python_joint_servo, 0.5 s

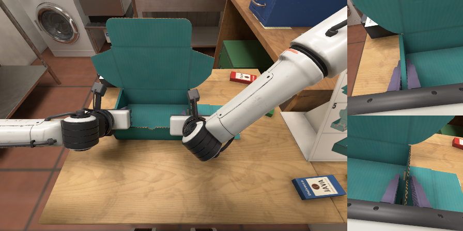R joints 107 6 -134 120 -145 75 -43, 496 -56 20, 77 0 -64, -1 -100 -1, 30. L joints 74 51 -102 128 16 -75 93, 513 183 22, 77 -1 -64, -1 -100 1, 9. Torso joints 294. Base. Head 0 52. Camera 145 0 457, 62 0 -78, 0 -100 0
right.servo_j([1.873, 0.109, -2.346, 2.102, -2.524, 1.304, -0.753])
right.gripper.move(0.030)
left.servo_j([1.297, 0.894, -1.772, 2.242, 0.274, -1.305, 1.630])
left.gripper.move(0.009)
torso.move(0.294)
base.move(0.000, 0.000, 0.000)
head.move(0.001, 0.902)

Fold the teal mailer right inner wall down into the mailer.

right.servo_j([2.052, 0.195, -2.223, 2.250, -2.338, 1.307, -0.837])
left.servo_j([1.290, 0.886, -1.774, 2.241, 0.251, -1.323, 1.644])
left.gripper.move(0.008)
head.move(0.000, 0.901)
